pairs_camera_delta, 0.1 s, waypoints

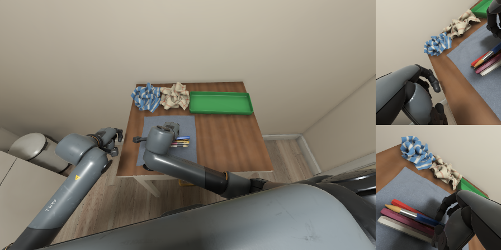R -82 63 683, 0 56 83, 18 -81 55, 0, tips 17 34 108, 25 56 109, 6 45 65, -13 42 58. L -294 86 634, -1 56 83, 4 83 -55, 12, tips 18 -27 107, 26 -66 109, 6 -44 75, -13 -40 66. Base. Head -13 56. Camera 1437, 0 -55 -83

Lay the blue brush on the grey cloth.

R: position x=-3 y=+2 z=+4 rotation rx=+0.0 ry=-0.2 rz=+0.0 grip=+1 thumb thumb_x=+1 thumb_y=+3 thumb_z=-1 index index_x=+0 index_y=-4 index_z=-3 middle middle_x=+0 middle_y=+0 middle_z=+0 ring ring_x=+0 ring_y=-1 ring_z=+1 | L: position x=+0 y=+0 z=+0 rotation rx=+0.0 ry=-0.5 rz=-0.7 grip=+1 thumb thumb_x=+0 thumb_y=+0 thumb_z=+0 index index_x=+0 index_y=+0 index_z=+0 middle middle_x=+0 middle_y=+0 middle_z=+0 ring ring_x=+0 ring_y=+0 ring_z=+0 | base forward=+0 left=+0 turn_left=+0.0
